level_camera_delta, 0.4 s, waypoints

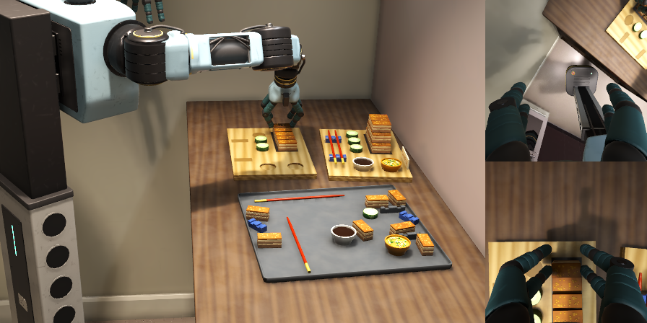R 120 735 1846, -2 94 34, 100 0 8, 39, tips 19 -28 131, 19 28 131, -19 29 131, -19 -29 132. L -265 454 1900, 0 100 0, 65 0 -76, 112, tips 19 66 131, 19 -66 131, -19 -66 131, -19 66 131. Base. Camera 789, 1 43 90, 100 -2 0

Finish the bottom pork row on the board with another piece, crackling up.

R500504500500499500520t500490500i500510500m500497499r500503498 L500500499500500500500 B500500500
